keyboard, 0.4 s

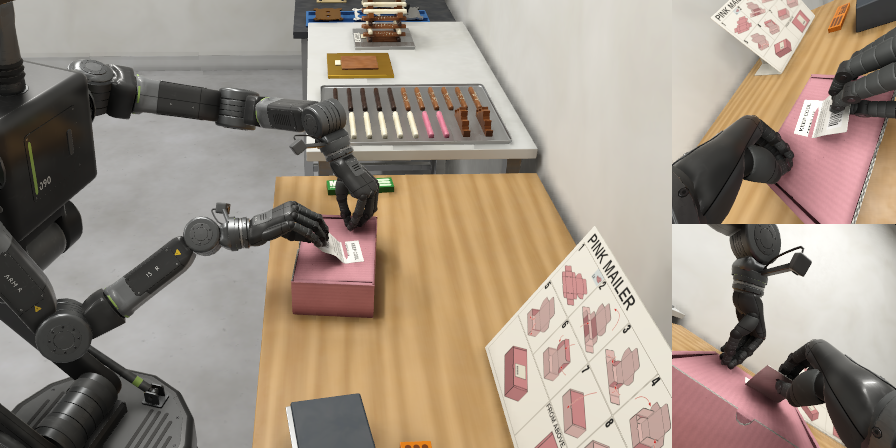R -32 774 1173, 82 56 8, 56 -83 6, 0, tips 15 44 123, 21 55 124, 4 56 125, -12 51 122, -27 53 109. L 31 803 1267, -9 100 -4, -78 -5 62, 0, tips 15 -42 123, 21 -52 126, 4 -49 125, -12 -51 122, -28 -53 109. Base. Camera 896, 0 54 84, 100 0 0

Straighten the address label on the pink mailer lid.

R> d14 r12 w2 L> f1
